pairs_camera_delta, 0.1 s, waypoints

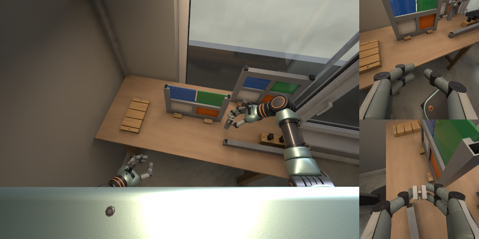R 254 -1 803, -59 22 78, 37 -78 50, 18, tips 0 -17 145, 12 18 146, -12 18 146. L -142 187 708, 45 -26 85, 78 57 -24, 18, tips 0 18 145, 12 -17 146, -12 -17 146. Base. Head 0 61. Camera 1684, 0 -49 -87

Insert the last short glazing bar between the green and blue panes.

R: position x=-32 y=-34 z=-36 rotation rx=+0.3 ry=-2.3 rz=-3.6 grip=-15 thumb thumb_x=+0 thumb_y=+25 thumb_z=-12 index index_x=+0 index_y=-19 index_z=-8 middle middle_x=+0 middle_y=-19 middle_z=-8 | L: position x=-1 y=+0 z=+0 rotation rx=-0.4 ry=+0.4 rz=+0.6 thumb thumb_x=+0 thumb_y=+0 thumb_z=+0 index index_x=+0 index_y=+0 index_z=+0 middle middle_x=+0 middle_y=+0 middle_z=+0 | base forward=+0 left=+0 turn_left=+0.0 | head pan=-0.5 tilt=-0.2
